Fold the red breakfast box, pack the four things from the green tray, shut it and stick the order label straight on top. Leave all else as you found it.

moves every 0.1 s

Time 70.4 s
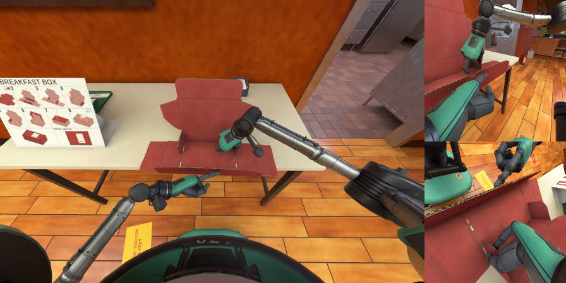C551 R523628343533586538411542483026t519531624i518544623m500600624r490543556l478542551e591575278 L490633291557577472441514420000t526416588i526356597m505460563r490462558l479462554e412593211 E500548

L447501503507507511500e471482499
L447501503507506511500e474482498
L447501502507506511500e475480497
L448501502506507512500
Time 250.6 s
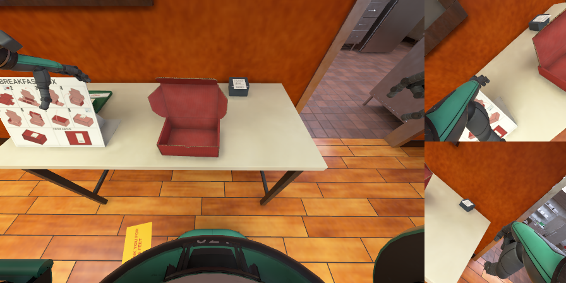C552 R618554322497595531492469595032t515515625i515579625m506544574r490540566l478539560e611578232 L382566352501600492488492401096t515536606i521370607m504370608r487369604l469375583e374530250 E500548

L485488505491496509500e506489521
L485485503492497509500e506487519
Re500499499 L485483501493496508500e507486516
L486482501494496507500e507487513
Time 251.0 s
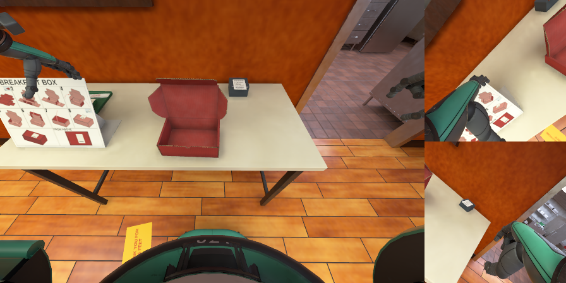C551 R618554322497595531492469595032t515515625i515579625m506544574r490540566l478539560e611578232 L376561353491597480495479402096t515536606i521370607m504370608r487369604l469375583e376525258 E500548

L488484499495496507500e506489509
L490485499496497506500e505489508
L492488499497498504500e504490505
L495493499498499503500
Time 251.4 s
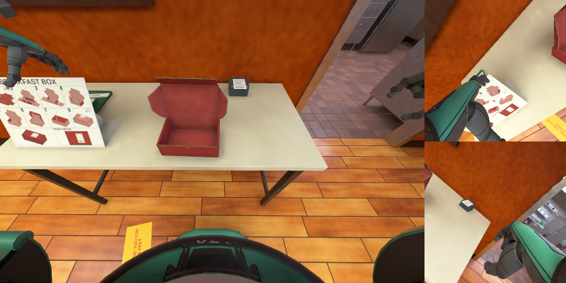C552 R618554322497595531492469595032t515515625i515579625m506544574r490540566l478539560e611578232 L371554352484595473502473404096t515536606i521370607m504370608r487369604l469375583e378520261 E500548

L498496499
hold
hold
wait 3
L501499499
